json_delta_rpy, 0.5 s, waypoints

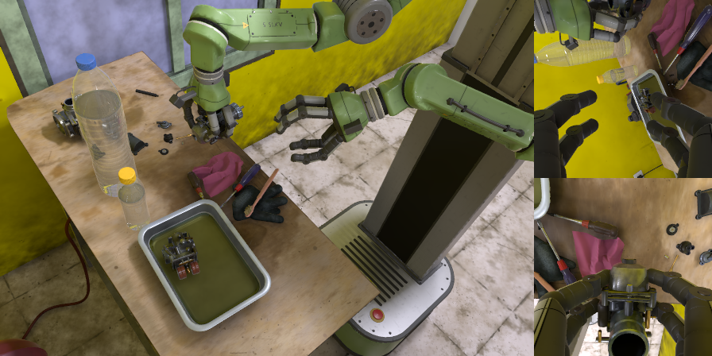R 456 -353 116, 1 -1 -100, 8 -100 1, 34, tips 19 -18 146, 18 32 146, -18 29 146, -18 -33 146. L 404 -151 231, 74 -46 -48, -32 40 -86, 58, tips 18 37 147, 18 -37 147, -18 -37 147, -18 37 147. Camera 852 240 826, -45 -44 -77, -77 63 9

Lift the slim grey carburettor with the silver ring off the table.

{"right": {"position": {"x": 46.0, "y": 86.3, "z": 38.7}, "rotation": {"roll": -9.7, "pitch": 13.9, "yaw": -18.5}, "grip": 0.15, "thumb": {"thumb_x": -0.1, "thumb_y": 26.3, "thumb_z": -13.4}, "index": {"index_x": 0.0, "index_y": -41.9, "index_z": -17.9}, "middle": {"middle_x": 0.0, "middle_y": -41.5, "middle_z": -19.6}, "ring": {"ring_x": 0.0, "ring_y": 41.7, "ring_z": -16.9}}, "left": {"position": {"x": 0.0, "y": -0.1, "z": 0.0}, "thumb": {"thumb_x": 0.0, "thumb_y": -0.2, "thumb_z": 0.0}, "index": {"index_x": 0.0, "index_y": 0.1, "index_z": 0.3}, "middle": {"middle_x": 0.0, "middle_y": 0.1, "middle_z": 0.3}, "ring": {"ring_x": 0.0, "ring_y": 0.4, "ring_z": 0.0}}}
